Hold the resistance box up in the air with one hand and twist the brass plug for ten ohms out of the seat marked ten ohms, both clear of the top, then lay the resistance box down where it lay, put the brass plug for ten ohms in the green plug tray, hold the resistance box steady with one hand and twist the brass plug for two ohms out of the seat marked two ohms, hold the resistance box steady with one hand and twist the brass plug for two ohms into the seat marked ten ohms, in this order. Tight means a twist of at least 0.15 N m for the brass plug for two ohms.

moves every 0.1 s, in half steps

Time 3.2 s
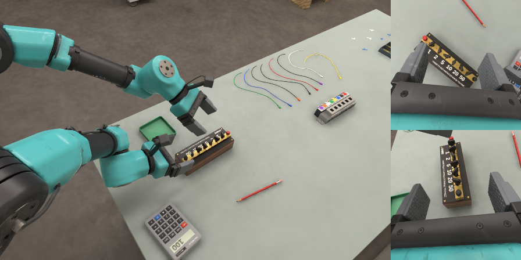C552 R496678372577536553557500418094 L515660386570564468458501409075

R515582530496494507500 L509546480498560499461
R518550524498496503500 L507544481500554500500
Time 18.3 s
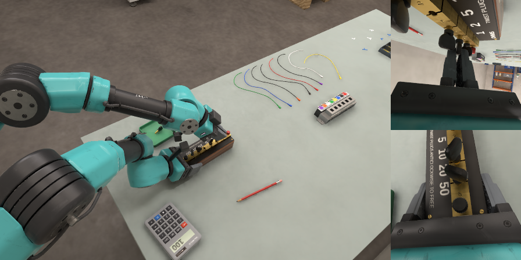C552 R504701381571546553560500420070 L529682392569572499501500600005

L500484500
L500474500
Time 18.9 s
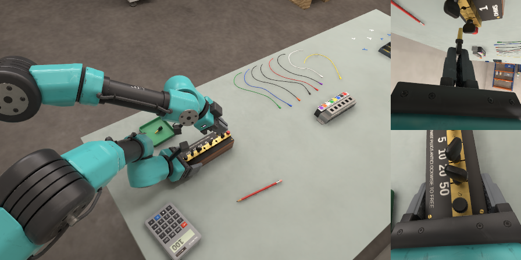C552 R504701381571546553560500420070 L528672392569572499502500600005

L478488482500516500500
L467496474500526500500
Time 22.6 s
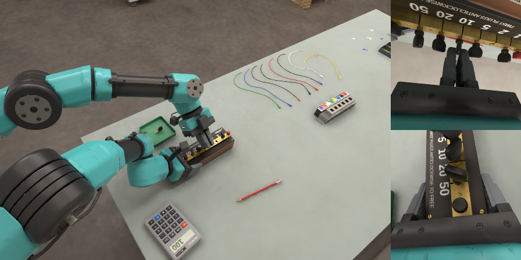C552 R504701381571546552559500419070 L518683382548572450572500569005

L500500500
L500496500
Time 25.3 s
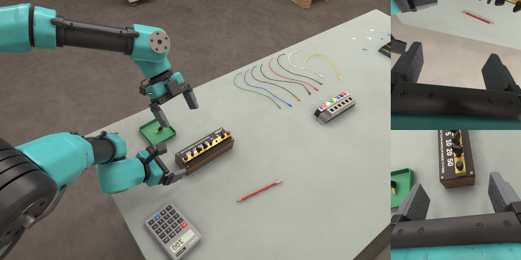C552 R489688369571547553560500420094 L495650384547572449574500568094

R498498499
hold
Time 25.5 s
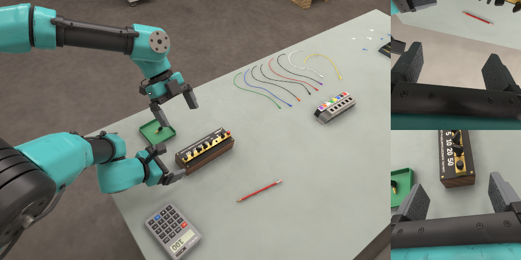C552 R489687369571547553560500420094 L495650384547572449574500568094

hold
hold
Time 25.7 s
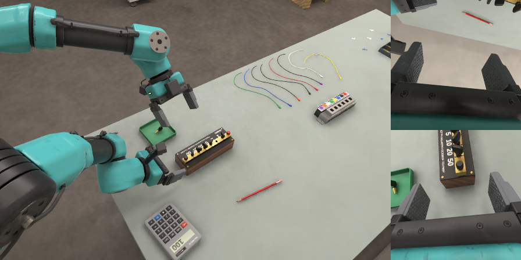C552 R489687369571547553560500420094 L495650384547572449574500568094

hold
hold
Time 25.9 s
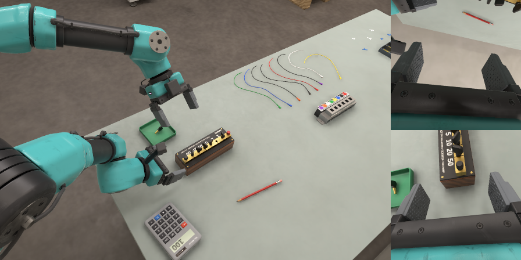C552 R489687369571547553560500420094 L495650384547572449574500568094

hold
hold
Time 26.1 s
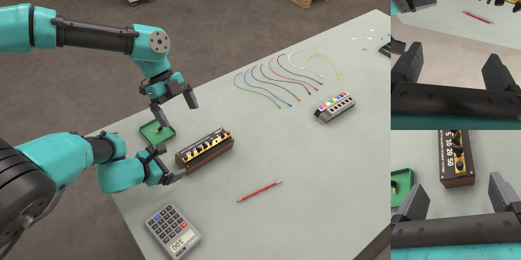C552 R489687369571547553560500420094 L495650384547572449574500568094

done
